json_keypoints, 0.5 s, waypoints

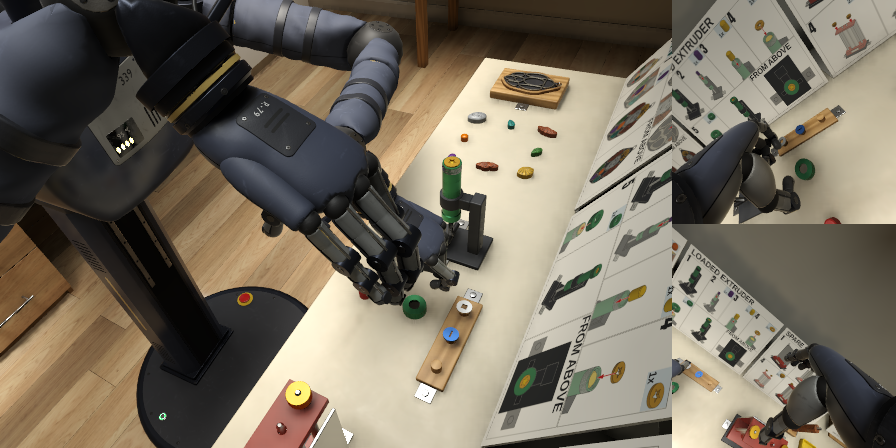R 578 -189 1194, 0 0 -100, 100 0 0, 96, tips 15 -12 123, 21 106 124, 4 106 125, -13 107 122, -28 104 102. L 555 9 883, 0 0 -100, -100 3 0, 27, tips 17 -18 107, 16 -76 108, 7 -43 74, -10 -40 66, -21 -39 59. Camera 736 -403 1489, -41 56 -72, 88 45 -15
{"right": {"points": [578.3, -188.6, 1313.9, 520.2, -188.6, 1193.9, 636.2, -188.5, 1193.8], "thumb": [14.9, -12.0, 123.1], "index": [21.1, 105.6, 124.2], "middle": [3.9, 106.3, 125.3], "ring": [-12.6, 106.7, 121.6], "little": [-28.2, 104.4, 102.2]}, "left": {"points": [556.0, 8.9, 1002.6, 532.1, 9.6, 882.7, 578.7, 8.3, 882.5], "thumb": [16.5, -18.0, 106.5], "index": [16.1, -76.0, 107.7], "middle": [6.6, -43.4, 73.9], "ring": [-9.6, -40.4, 66.0], "little": [-21.3, -39.4, 59.4]}}

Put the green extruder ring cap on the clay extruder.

{"right": {"points": [578.2, -188.3, 1314.0, 520.1, -188.3, 1194.1, 636.1, -188.2, 1194.0]}, "left": {"points": [554.9, 5.1, 938.9, 530.9, 5.3, 819.0, 577.9, 5.3, 818.8], "thumb": [16.4, -18.0, 106.5], "index": [16.1, -76.4, 107.1], "middle": [6.6, -43.4, 73.2], "little": [-21.1, -39.4, 59.6]}}
